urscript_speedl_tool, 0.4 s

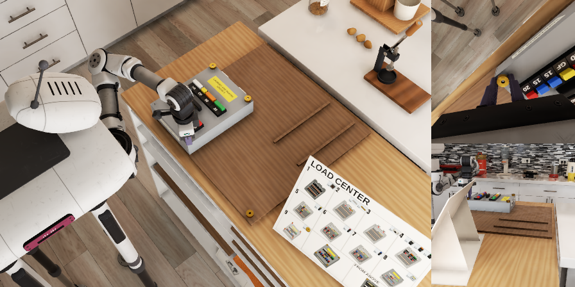R -178 1383 913, 1 100 0, -17 0 99, 24. Base. Camera 1476, -5 84 54, 100 6 0

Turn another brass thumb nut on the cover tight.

speedl(in_tool([0.002, 0.002, -0.001, 0.01, 0.00, 0.00]), a=5)
rq_move(172)
set_base([0.000, 0.000, 0.000])
